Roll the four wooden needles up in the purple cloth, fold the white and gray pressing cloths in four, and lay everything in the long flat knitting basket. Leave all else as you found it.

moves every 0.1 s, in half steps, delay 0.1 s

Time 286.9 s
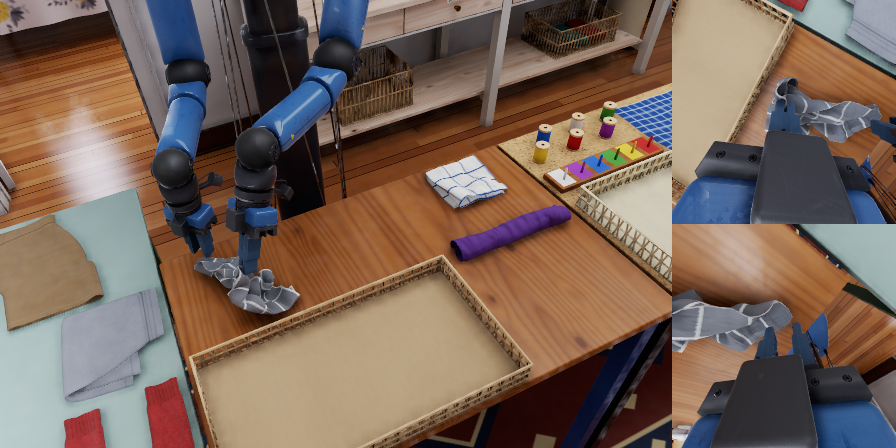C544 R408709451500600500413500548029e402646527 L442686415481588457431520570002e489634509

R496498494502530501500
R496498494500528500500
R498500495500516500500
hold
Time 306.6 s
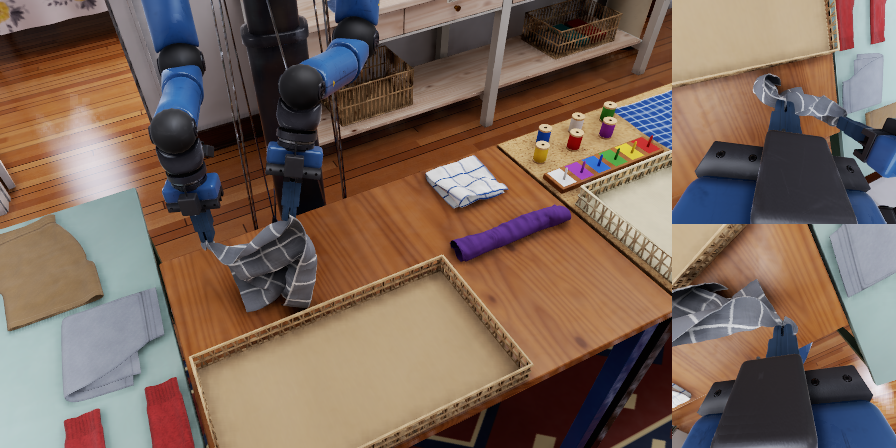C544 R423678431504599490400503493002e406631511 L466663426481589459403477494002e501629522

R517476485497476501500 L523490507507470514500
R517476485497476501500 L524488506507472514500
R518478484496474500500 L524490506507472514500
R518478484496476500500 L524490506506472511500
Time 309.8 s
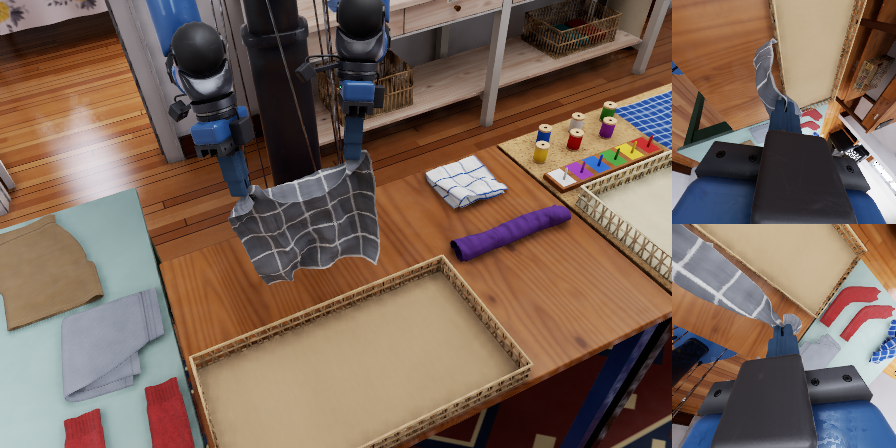C544 R448640417512595472466477409002e416625495 L494640437488592462510463408002e507630523

hold
R502504496500498500500
hold
hold
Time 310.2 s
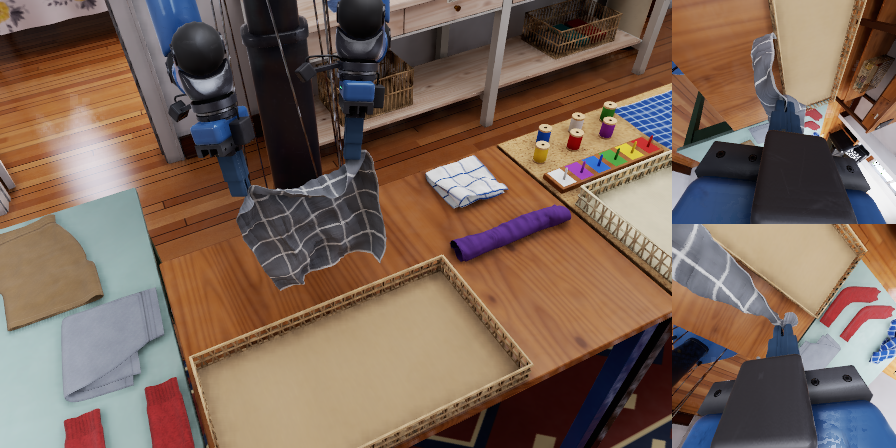C544 R449640417512595472466477409002e416625495 L494640437488592462510463408002e507630523

hold
hold
hold
hold
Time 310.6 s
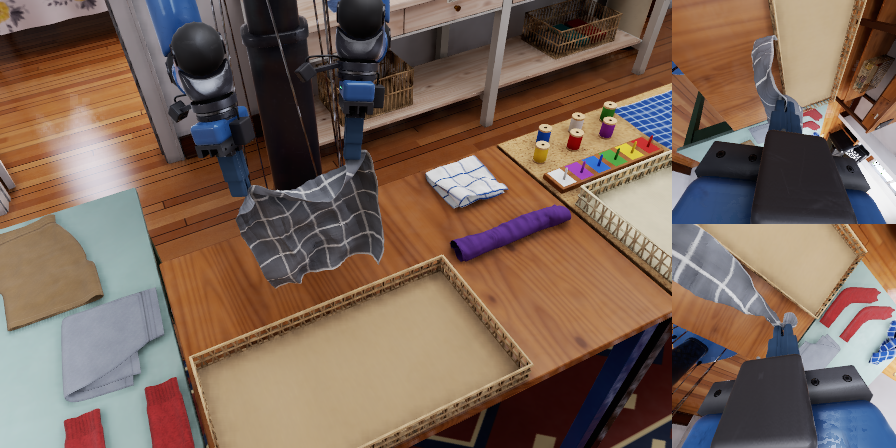C544 R449640417512595472466477409002e416625495 L494640437488592462510463408002e507630523

hold
hold
hold
hold
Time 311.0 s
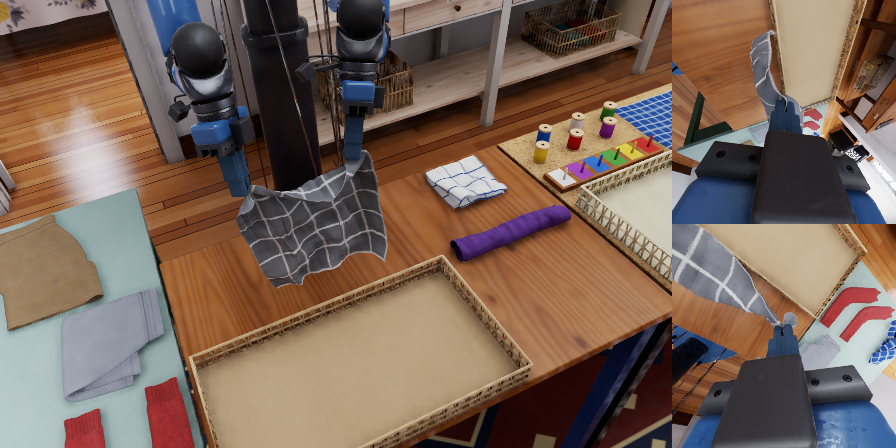C544 R449640417512595472466477409002e416625495 L494640437488592462510463408002e507630523

hold
hold
hold
hold
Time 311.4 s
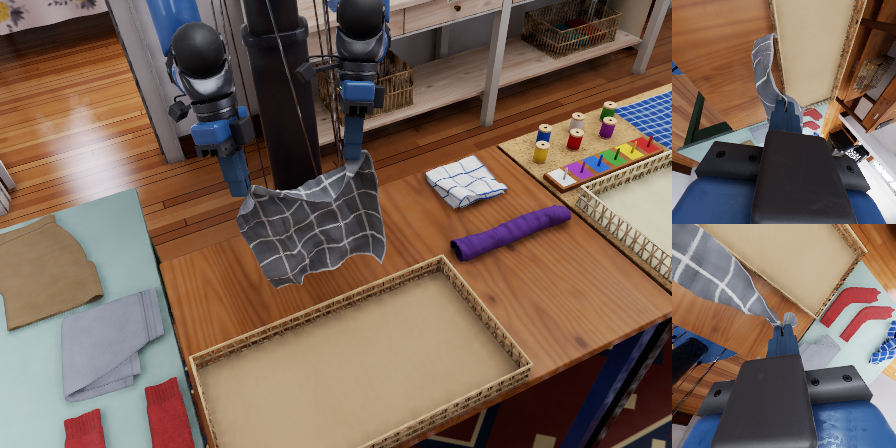C544 R449640417512595472466477409002e416625495 L494640437488592462510463408002e507630523

hold
hold
hold
hold
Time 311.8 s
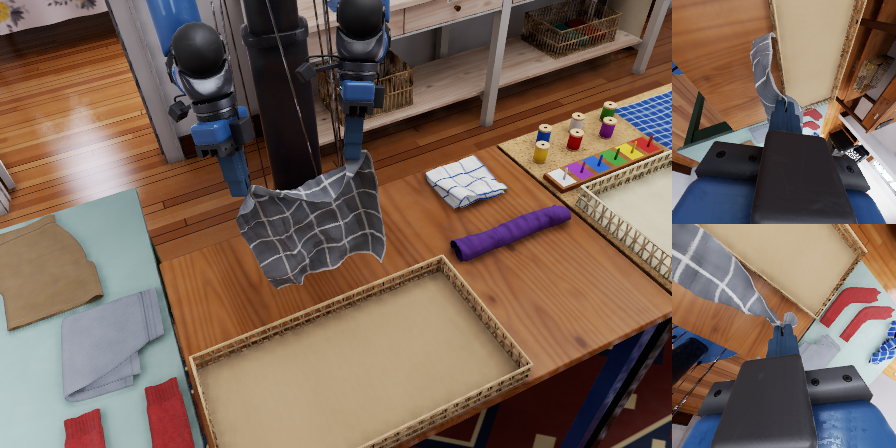C544 R449640417512595472466477409002e416625495 L494640437488592462510463408002e507630523

R499526493 L505526493
R496548488 L509548493
R496552490 L509552495
R496546494 L505546498
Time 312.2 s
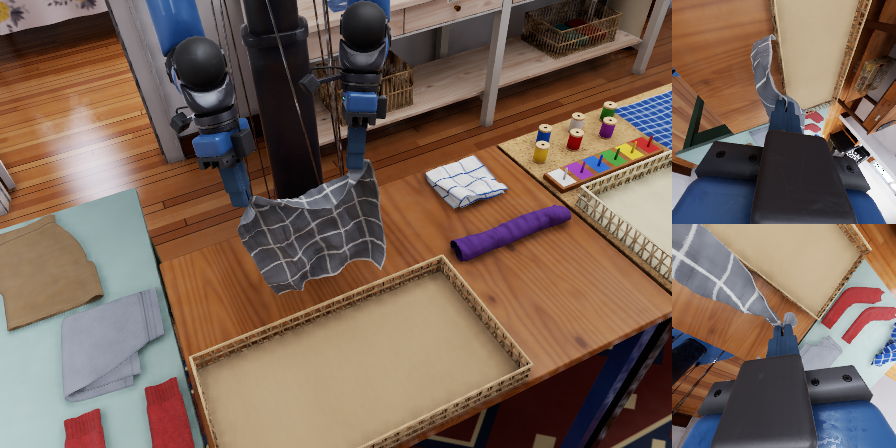C544 R448647416512595472466478409002e415626496 L496647436488592462510463407002e507631526

R496542498 L502540501502500501500
R496536505502500501500 L498536506
R495532511 L495534513502500501500
R494532515502500501500 L493532517502500501500
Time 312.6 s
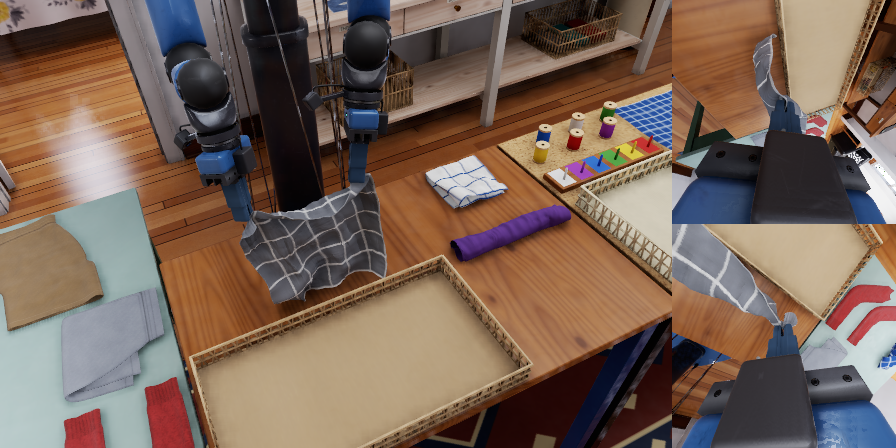C544 R447655417512595473466478408002e414627500 L495655438488592463510464407002e507632530

R492530518502500501500 L492530518504500502500
R491532522504500502500 L490530520
R488532523504500502500 L488532523504498502500
R487532525504500502500 L487532527
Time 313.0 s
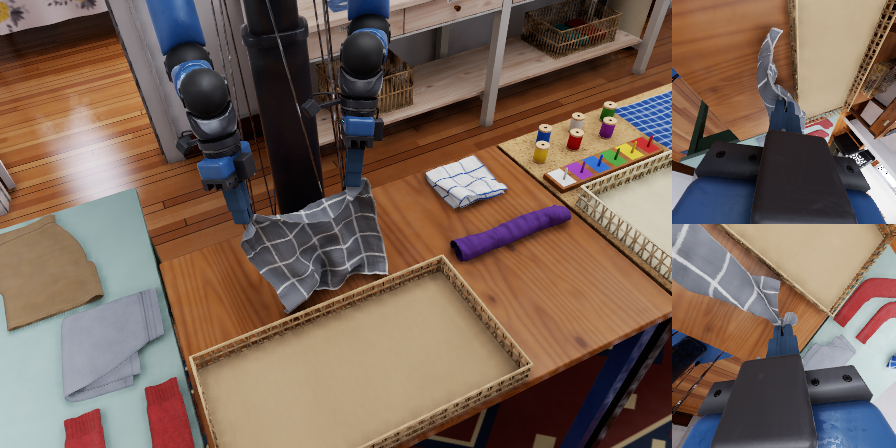C544 R444661423511596475466480408002e411629505 L493661443487593465511467406002e507633536

R488530528 L487530527504500502500
R488530530504500502500 L486530529
R488530528 L488530530504500502500
R487532527 L488530528
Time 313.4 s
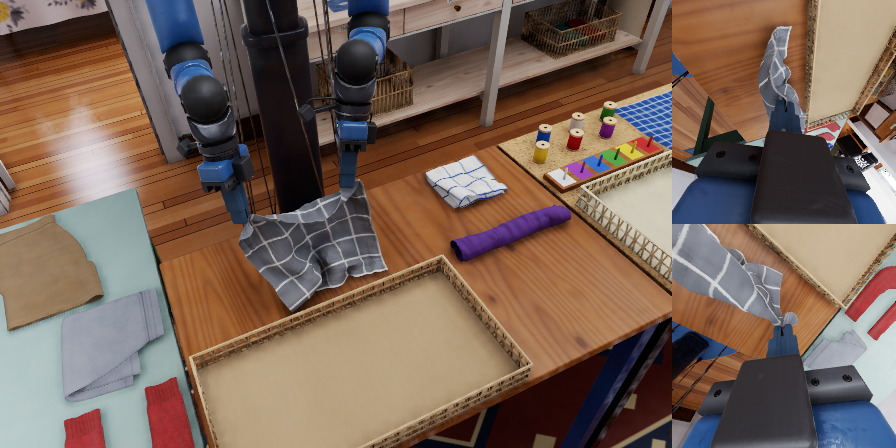C544 R442667429510597477466481408002e409631512 L490667450486594467511469406002e508633543

R487532527502500501500 L487532527
R488530528504500502500 L486530529502500501500
R488530528 L486530529504500502500
R486532529 L488530528
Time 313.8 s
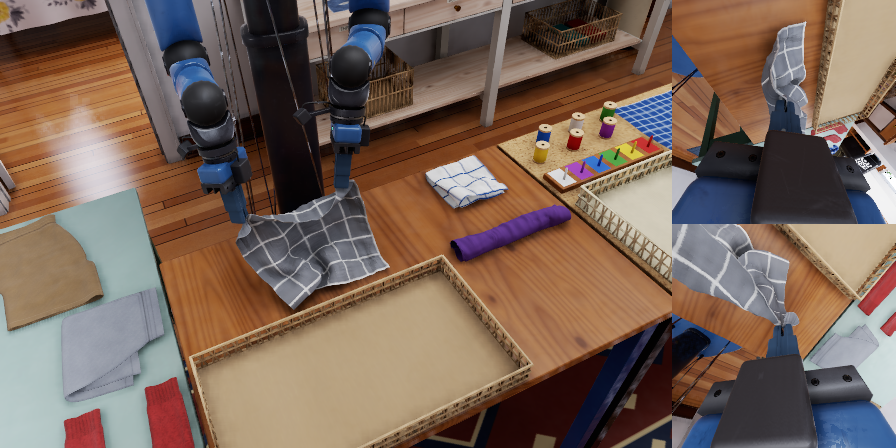C544 R439673436510597478466483407002e406633519 L487673457486594469511470405002e509633550

R487530527502500501500 L487530527502500501500
R488530528504500502500 L486532529504500502500
R488532530504500502500 L488532530
R486534529504500502500 L488532530503500503500
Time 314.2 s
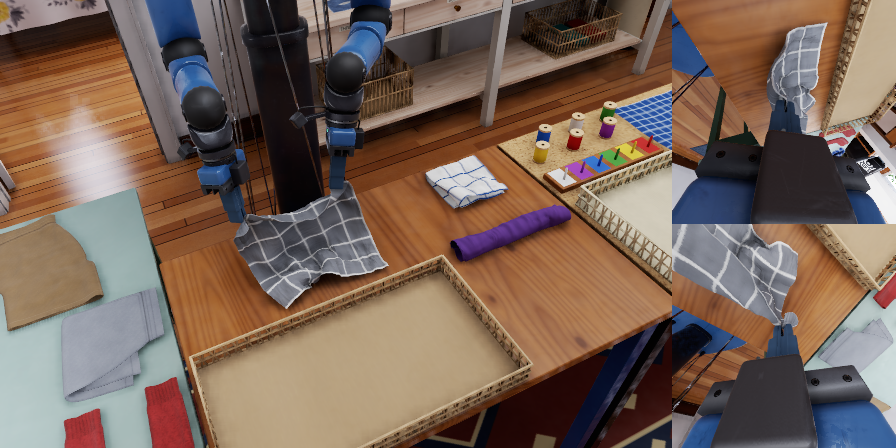C544 R436679443509598480466484407002e404633526 L484679464485594470511472405002e510633556

R487534527504500502500 L488534530505500504500
R488534528506500502500 L487534527506500502500
R488534528 L487534527506500502500
R486534529504500502500 L487534527504500502500
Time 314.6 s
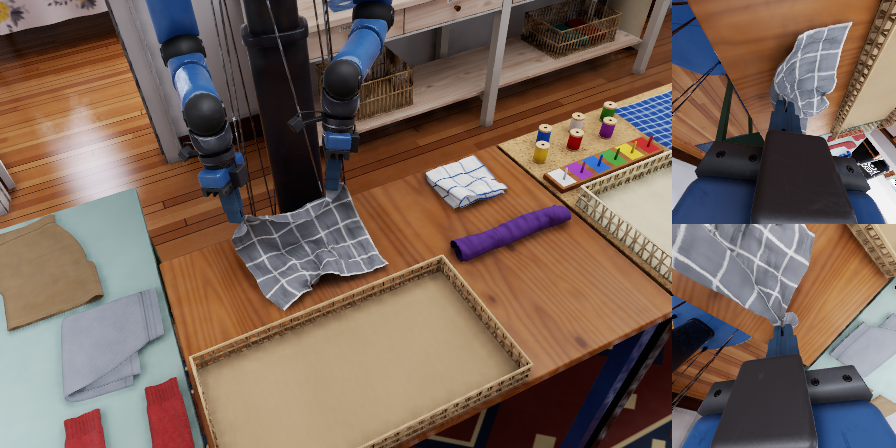C544 R433686450508598483467487407002e402633532 L481686471483595474512475404002e512633560

R486532529506500502500 L488532530504500502500
R488530528506500502500 L488530530506500502500
R489530526504500502500 L488530528506500502500
R487530527504498502500 L487530525504500502500
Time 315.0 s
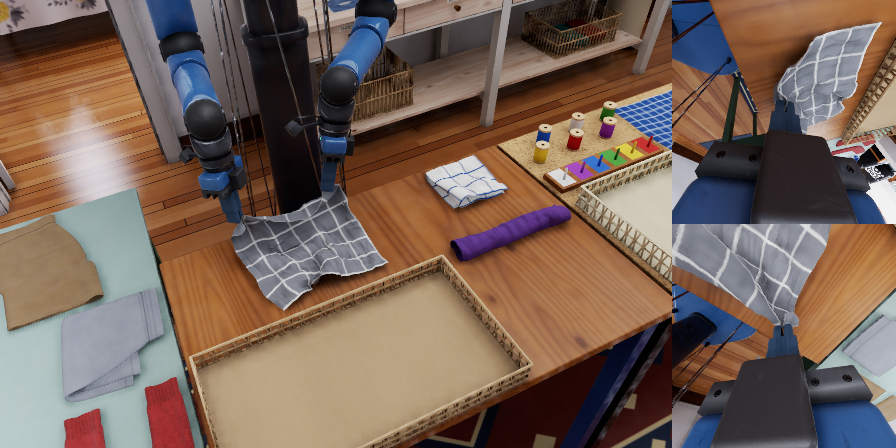C544 R430692457506599486467489406002e400633537 L478692478482596477512479403002e513632564

R487528525506498502500 L487528525504500502500
R489528526506500502500 L490526524506500502500
R490528524504500502500 L490526524506500502500
R487526525504500502500 L489526526506500502500
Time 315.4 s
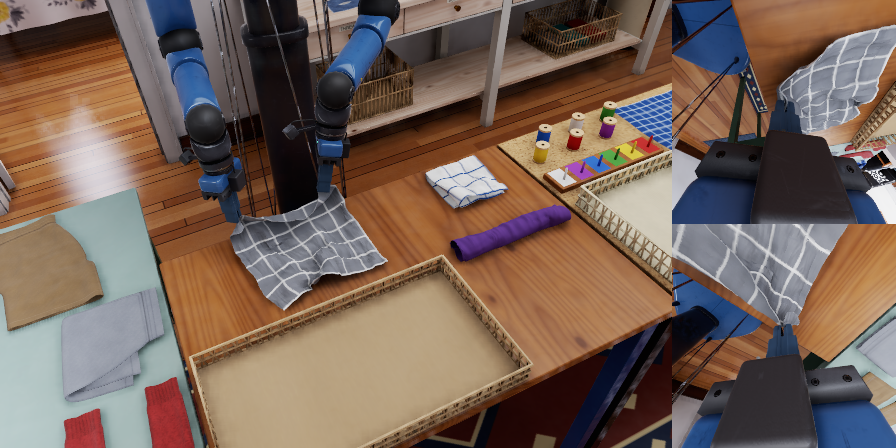C544 R427698463505599490467492406002e398633541 L475698484481596480512482402002e515631566

R487524527506500502500 L488524528
R488524528 L487524527504500502500
R488522528504500502500 L486522529506500502500
R486520529506500502500 L488520530506500502500
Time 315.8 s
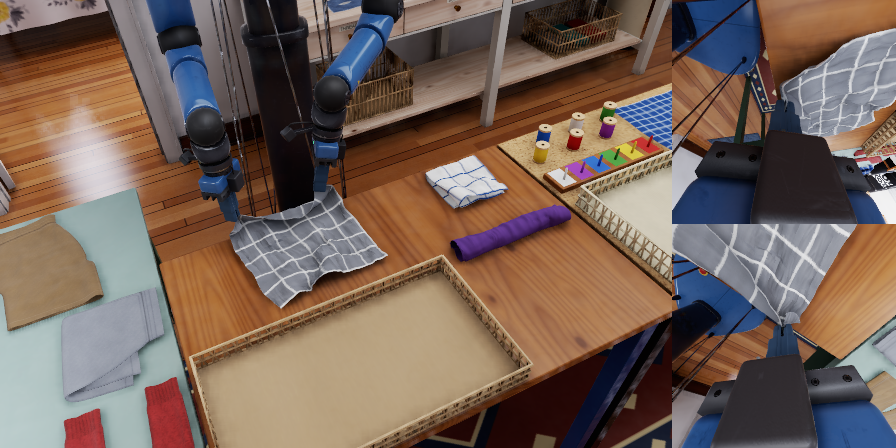C544 R424702470504600493467494406002e397632545 L472702490480596483512485402002e518631569

R485520531506500502500 L487520531506500502500
R487518531504500502500 L488518530506500502500
R492512518 L493510517
R498506506502500501500 L498506506
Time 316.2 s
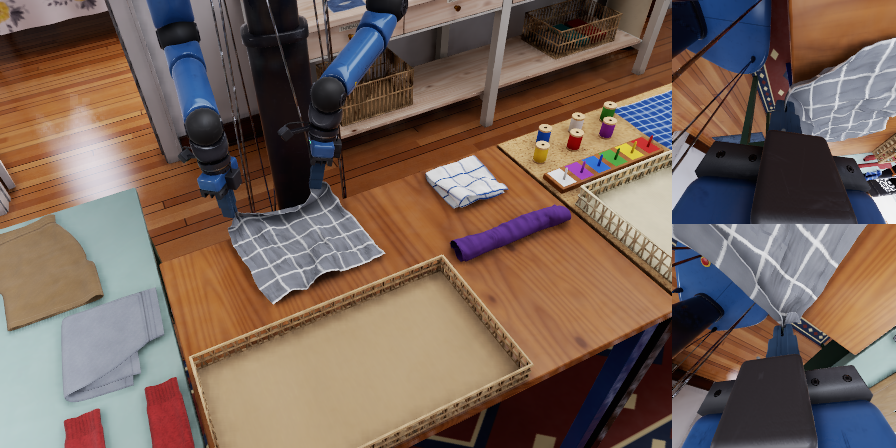C544 R421705476503600495467496406002e396631550 L470705497478597485512488402002e520630570

L501504498
hold
hold
hold
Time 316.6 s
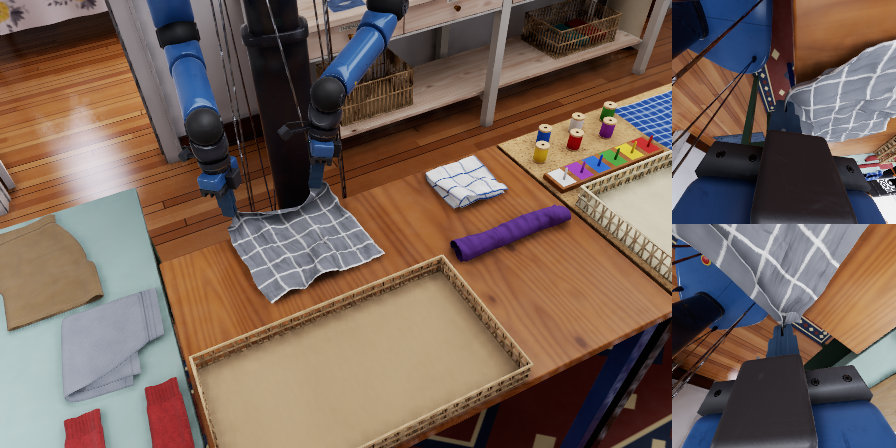C544 R421705476502600496467497406002e396631549 L470705497478597486512488402002e520630570

hold
R507494488 L507492488500498500500
R514484476 L514484478502494501500
R519482471 L515482474502492501500
R519484471 L516482472502494501500
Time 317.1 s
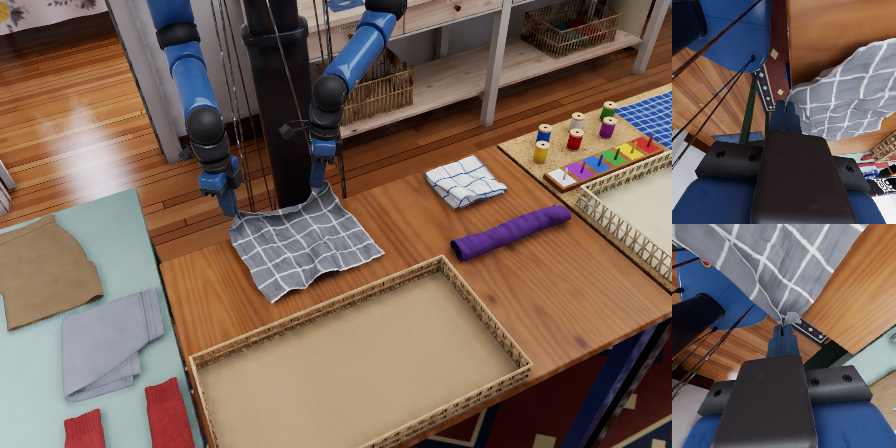C544 R423702473502600495467496406002e397632546 L472702494478596485515489402002e518630570

R519486471 L517484470502494501500
R519488471 L517486470502494501500
R519492471 L518490473502494501500
R519494469 L519492471502492501500
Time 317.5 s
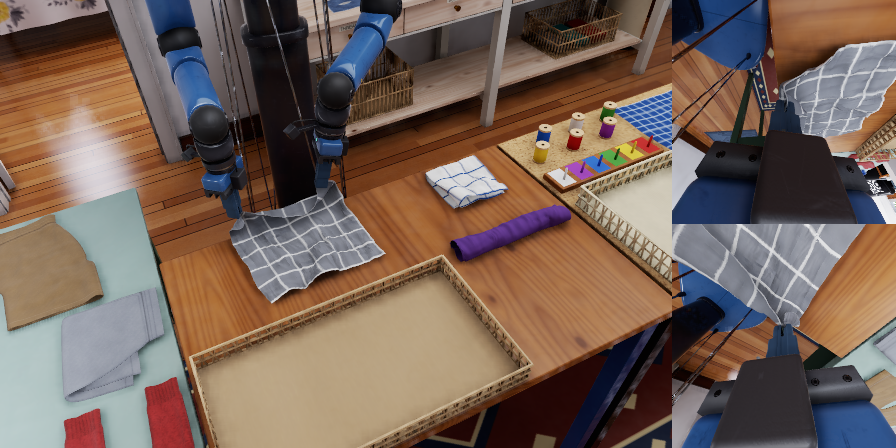C544 R428698467502600496467497406002e399633540 L475698488478596485520490403002e515631568

R520496467 L519494469503490503500
R521498465502500501500 L520496467505490504500
R521498465504498502500 L520496467505490504500
R522500464504498502500 L521496465504490506500
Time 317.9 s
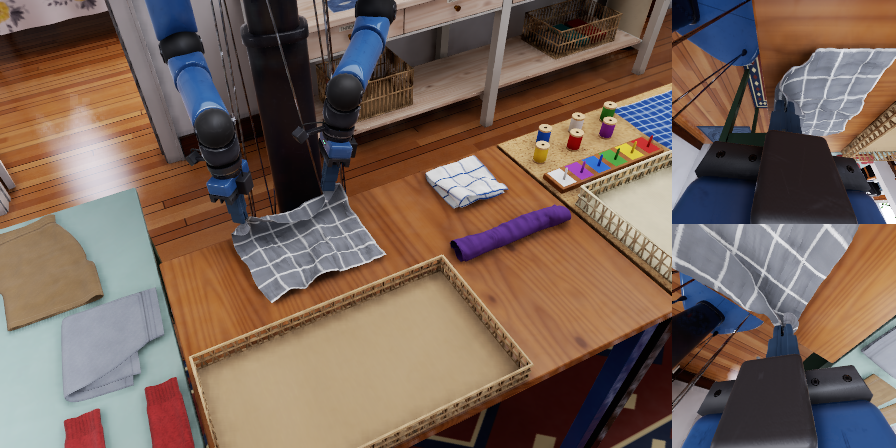C544 R432697460502600496468497405002e402633531 L479696482476596486527493404002e512632563

R522500464504498502500 L521498465504488506500
R522500464504498502500 L522498464504488506500
R522502464504500502500 L522500464507490505500
R522504464504500502500 L519502465507490505500
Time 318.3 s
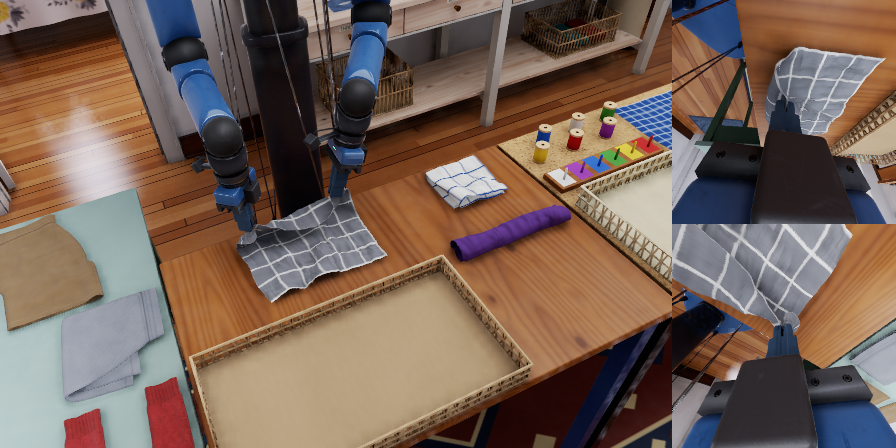C544 R437696453501600499469499405002e406633522 L484695475473595487535497406002e509633557

R522506464502498501500 L519506465504488506500
R522510464 L521510465504488506500
R522516464500498500500 L522516464504490506500
R521520465500496500500 L520520463504490506500
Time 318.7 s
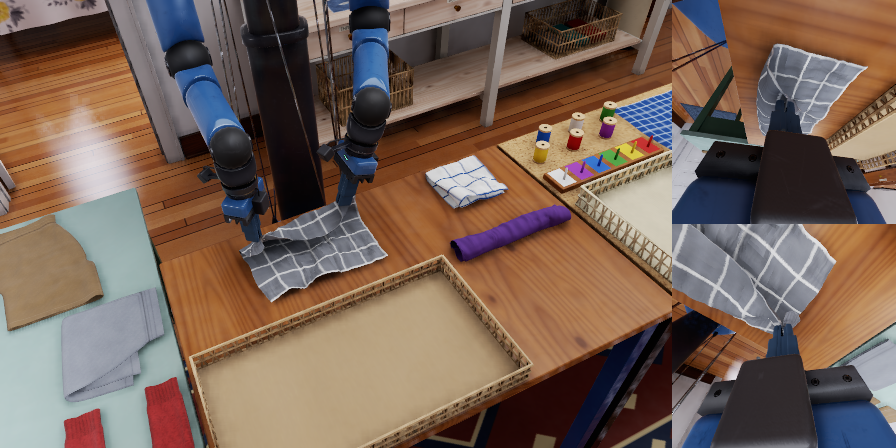C544 R441697445500600500470500405002e410631513 L489695467470595488543503410002e508633549

R521524465 L519526465504488506500
R521526465 L521528465504488506500
R520526467500498500500 L518528466502490505500
R517528470 L516528468502490505500
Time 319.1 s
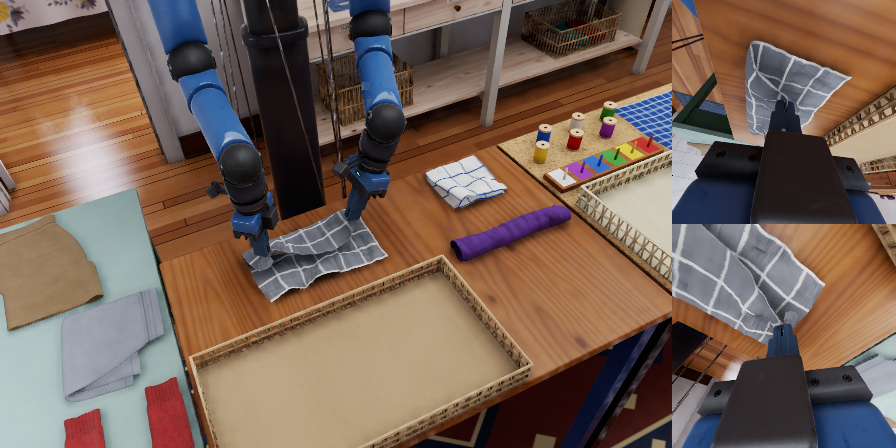C544 R446702437500600501472500404002e414629505 L493701459465593488551508414002e509633541

R516528472498498499500 L517530470504490506500
R515528474 L516530472505490504500
R515530474500498500500 L516532472503490503500
R515532474 L515532474503492503500
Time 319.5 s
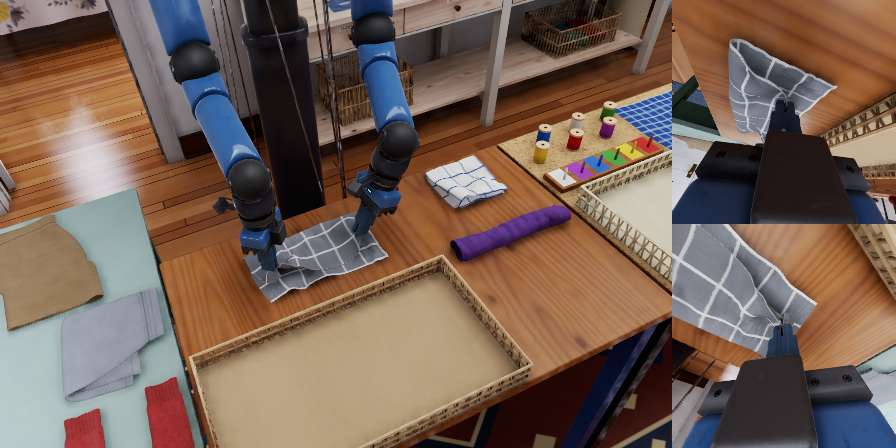C544 R449707433500600500473500404002e418626498 L496706454463592488556512418002e510632533

R513536475501498498500 L513534475505492504500
R512536477 L512534477505492504500
R509524484 L507524483501494503500
hold
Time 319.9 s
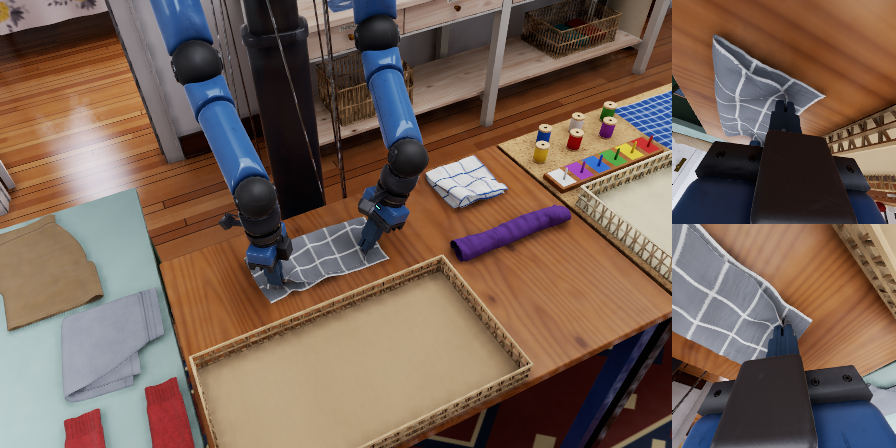C544 R451713429500600500474501404002e421622491 L499712449461591489560516422002e512631526

hold
hold
hold
L502506496
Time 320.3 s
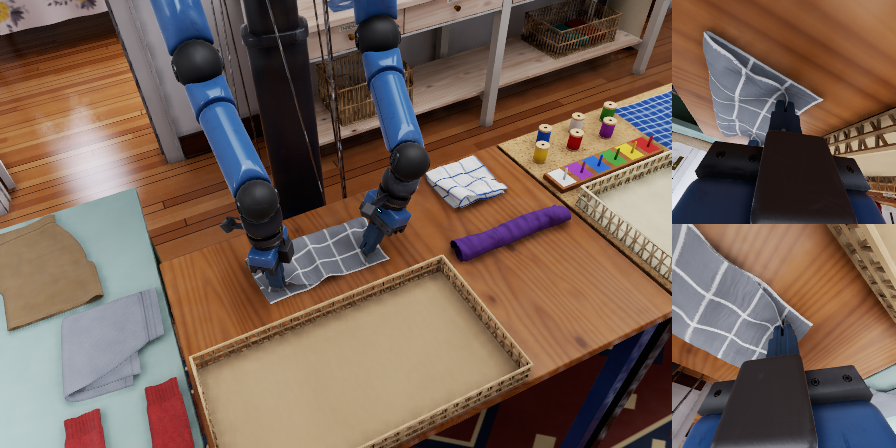C544 R451713429501600500474500404002e421622491 L499712449461591488561516422002e512631526

hold
R503510493 L502508496
L502508496
hold
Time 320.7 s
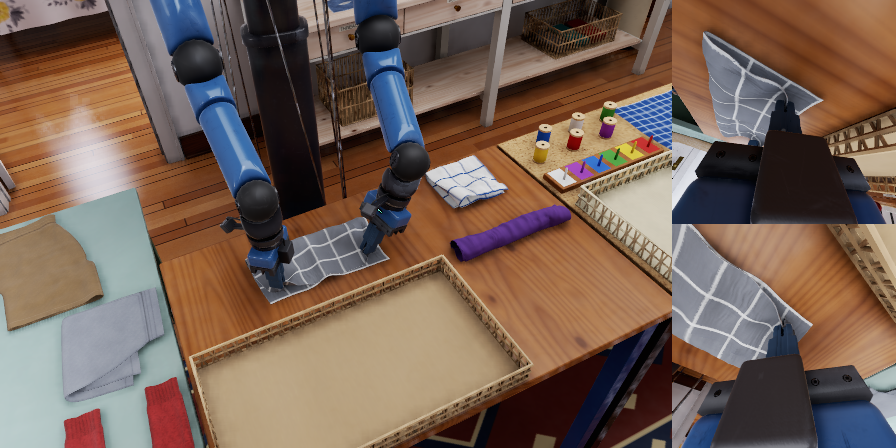C544 R452713428501600500474500404002e421622490 L499713449461591488561516422002e512631526

hold
hold
R501510498 L502506494
R499514502 L502508494
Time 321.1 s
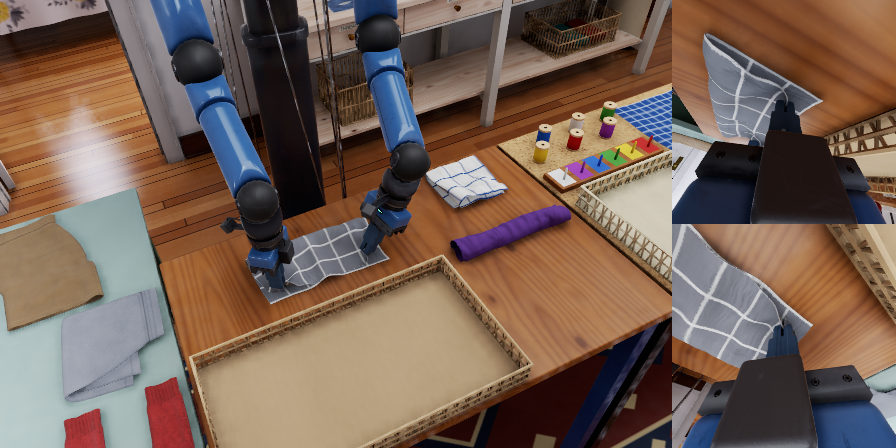C544 R451713429501600500474500404002e421622491 L499713449461591488561516422002e512631526

R498516504 L502510494
R499516502 L502510494
L502508494
hold
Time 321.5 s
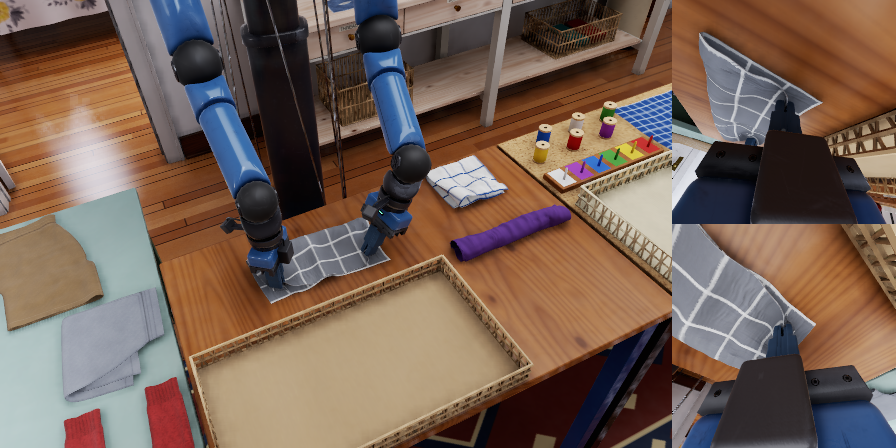C544 R451715430501600500474500404002e421623491 L500714448461591488560516422002e512630525

hold
R500508494500500500510 L502506496500500500510
R499508491500500500514 L502506496500500500509
R498506488
R499506487500500500519 L502504496502500501514
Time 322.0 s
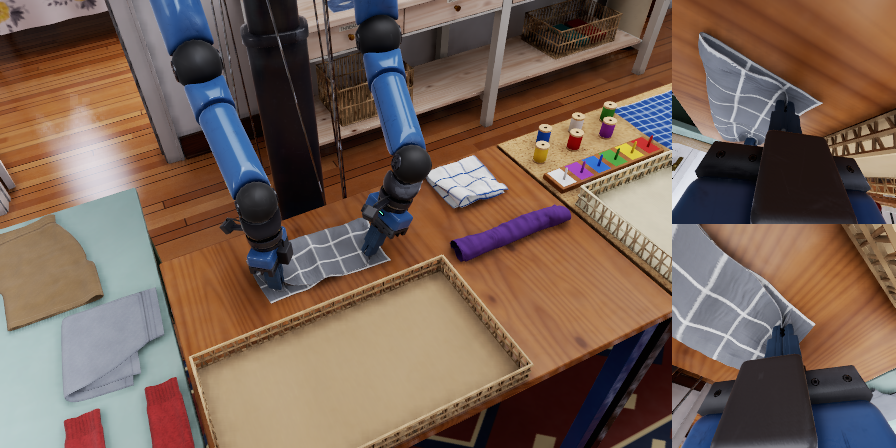C544 R450715429501600500474500404016e421622491 L500714448461591488560515422008e512630525

R500506485 L503504497
R500506485 L504502495
R498506484 L509502495498502499500
R497506481 L513502495498504499500
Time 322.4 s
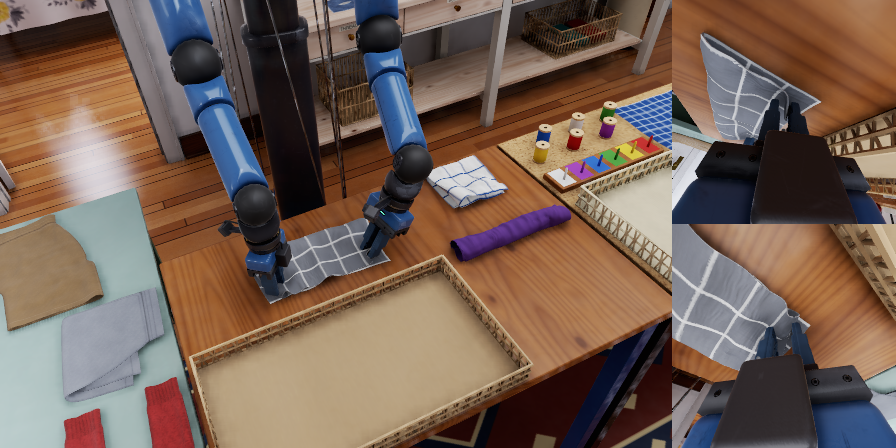C544 R450715427501600500474500404024e421621489 L501713448461591488560516421016e512630525

R497502477 L518502494498504499500
R497502475 L523502492498504499500
R496502474 L525502491500504500500
R495500476500498500503 L526500489500504500503
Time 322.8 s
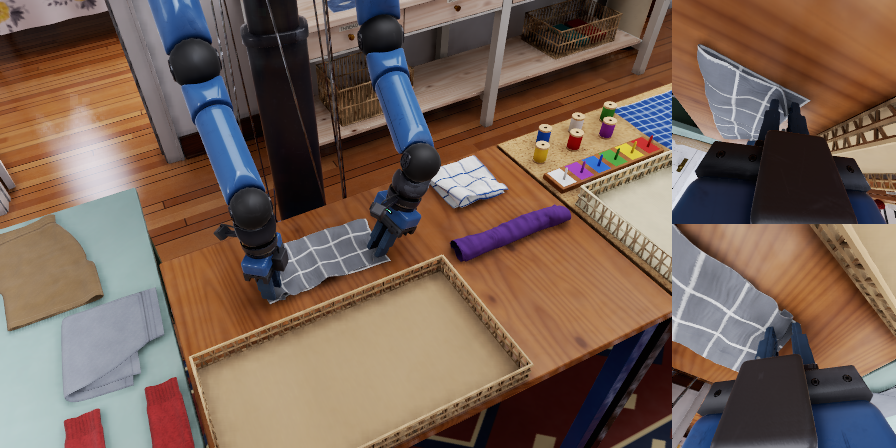C544 R448714423501600500474500404024e421619485 L505712448461591488558515420016e514630523

R496498479 L521498491498504499500
R497498486500502500500 L513498495498506499505
R498494490498506499500 L508496497496516494500
R499492493498510499500 L504494495491524490503
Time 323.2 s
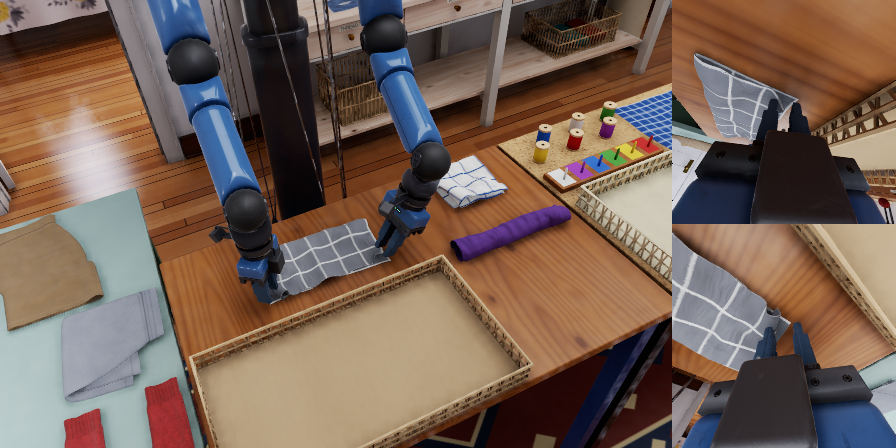C544 R447711421501600499471499404027e420619485 L509710447462592489550510414022e515629523

R499490493496512498500 L502490496492528488500
R499486493496512498503 L502486496492528488503
R498484495496510498500 L503484497492528488500
R498480495496510498500 L502482496492528488500
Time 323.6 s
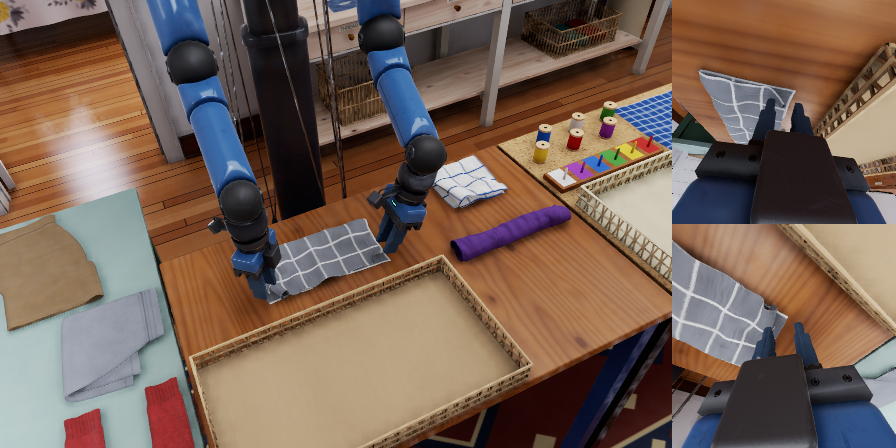C544 R447706421502600496464497407030e418622489 L509707447468594490533502406025e513630524

R499476497496512498500 L502476494491528490500
R499474497497512497500 L502474496491528490504
R499474502497512497500 L500472496492528488500
R499474502496512498503 L499474497494526489500
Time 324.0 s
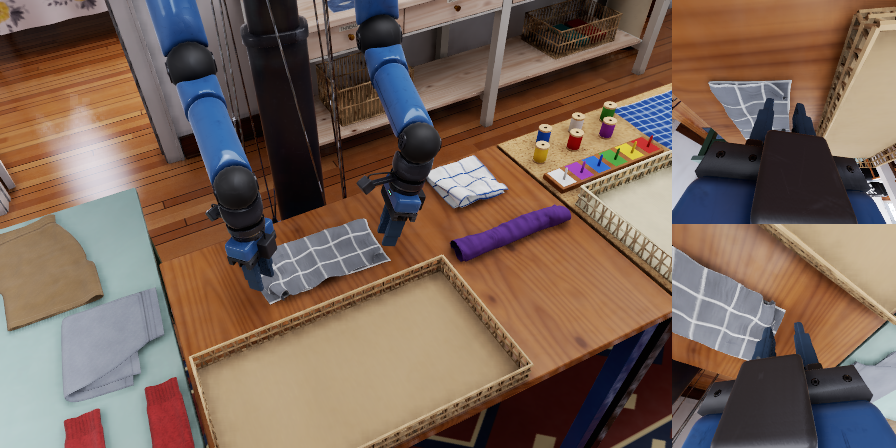C544 R446699421504600493455495411030e416625495 L509700446474596490512493401029e512631527

R500486500 L500484496496516494500
L502498496
hold
hold
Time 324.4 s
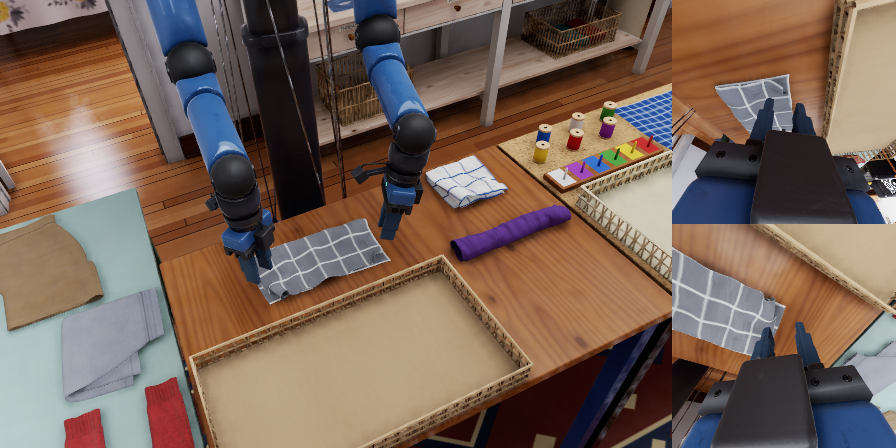C544 R446697422503600492453494412033e416626496 L509697447476597490504491401029e512631527

R500506494
hold
hold
hold
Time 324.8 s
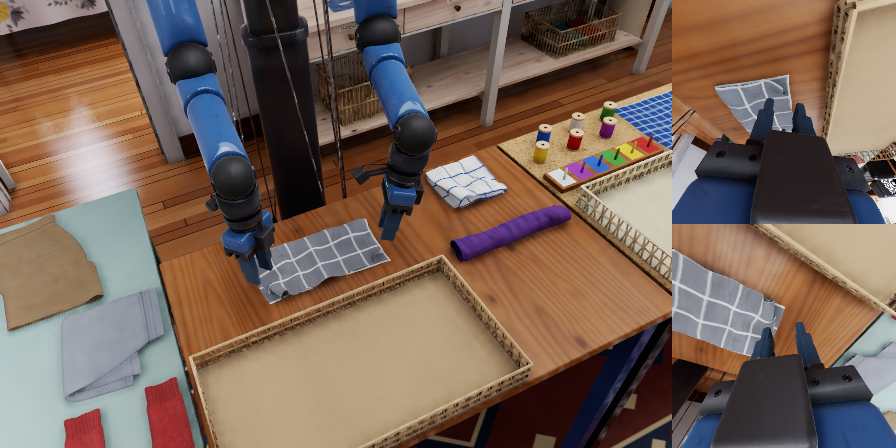C544 R446697422503600492453495412033e416626496 L509697446476597490505491401029e512631527

hold
hold
L500504496
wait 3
R502502501500504500500 L497500497497516497500
R501498507499506497500 L494498493495530496500
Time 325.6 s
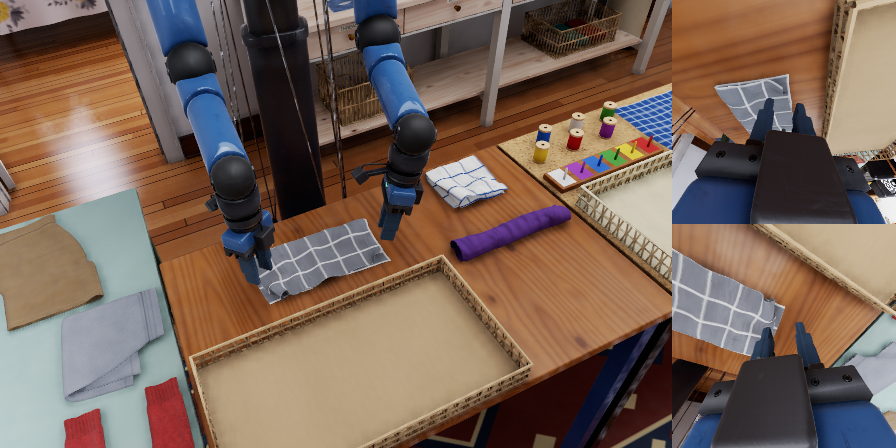C544 R446697422503600492453495412033e415626497 L509697446476597490503490401029e512631527

R501498509499506497500 L492496492495534496500
R499498508498506499500 L492496492493534495503
R501498507498506499500 L493496491493534495500
R501498507499506497500 L495496491493534495500
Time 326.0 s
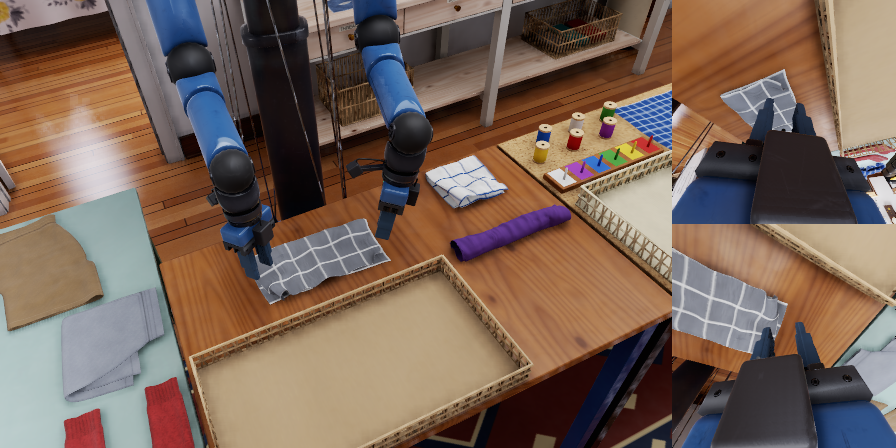C544 R445695424504599490448494415033e414628501 L507695446478597491477486404029e511630526

R501498507499506497500 L495496491495534496500
R501500509498506499500 L492498492495534496500
R503500508498506499500 L492498492493534497500
R503498508501506498500 L492496492493534497500
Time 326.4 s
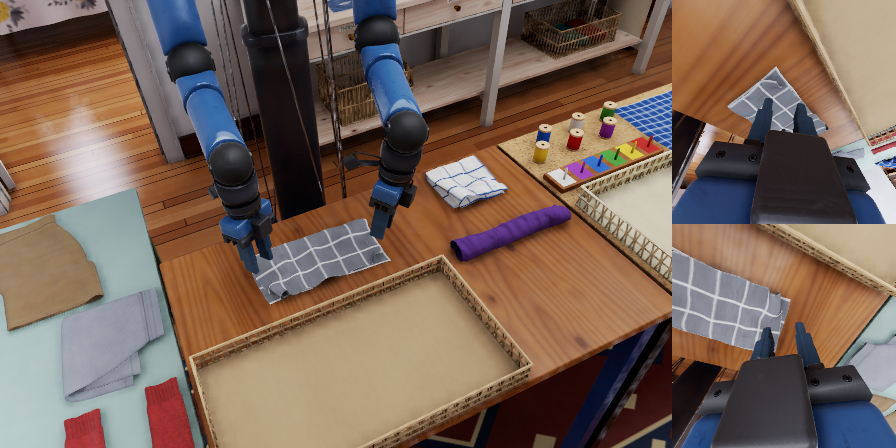C544 R446694427505599489444493417033e413629504 L506693444479597493452483414032e511630525

R502498510501506498500 L492496492495534496500
R501500509498506499500 L493498491495534496500
R501500507498506499500 L493498491493534495500
R503498508499506497503 L492498492493534495503
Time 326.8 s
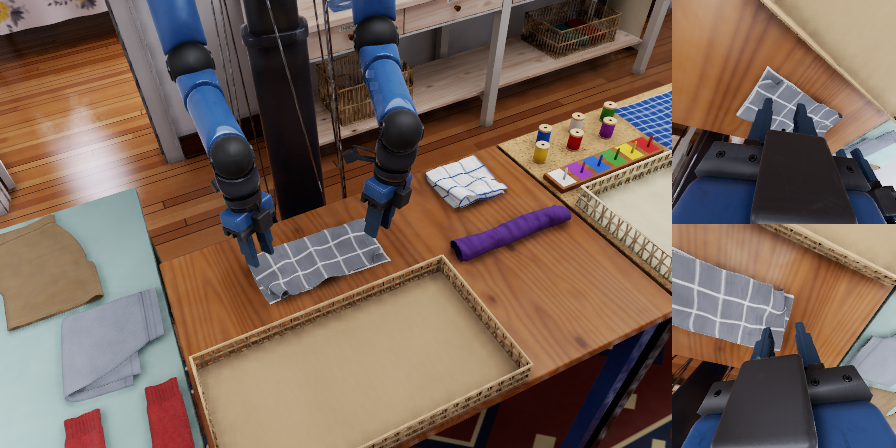C544 R446693430506599488440493420033e412630507 L504692443480598494431481431032e510630523

R503498508499506497500 L492498492493532495500
R503500508498506499500 L492498492493532495500
R503500508498506499500 L490498492495534496500
R502500510499506497500 L490498492495534496500
